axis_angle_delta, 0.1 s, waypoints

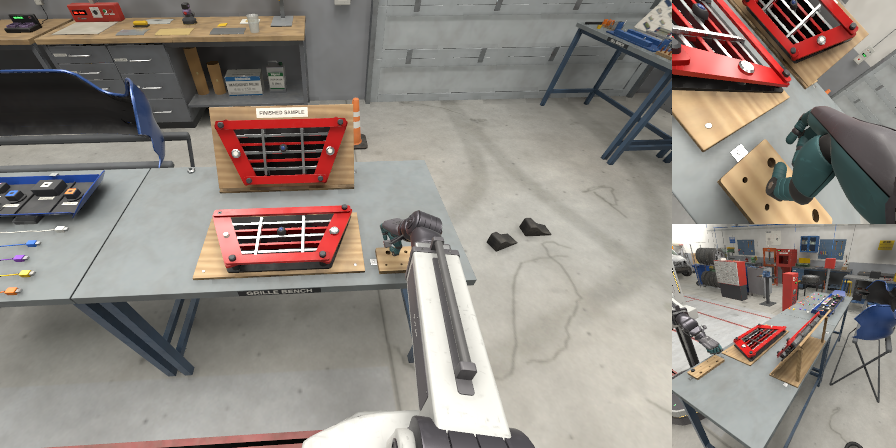R 628 -35 56, 0 0 -100, 96 27 0, 14, tips 17 25 104, 17 71 105, 7 36 87, -9 32 79, -18 32 70. Base. Head -3 47. Camera 33 167 803, 68 -4 -73, -5 -100 0

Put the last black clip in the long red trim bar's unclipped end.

position: -2.4 -8.5 -0.9; rotation: -0.33 0.32 0.89 1.3; gripper: 1.4; thumb: 0.0 0.0 0.0; index: 0.0 0.1 0.1; middle: 0.0 0.0 0.0; ring: 0.0 0.0 0.0; little: 0.0 0.0 0.1
base: 0.0 0.0 0.0
head: -0.6 -0.2
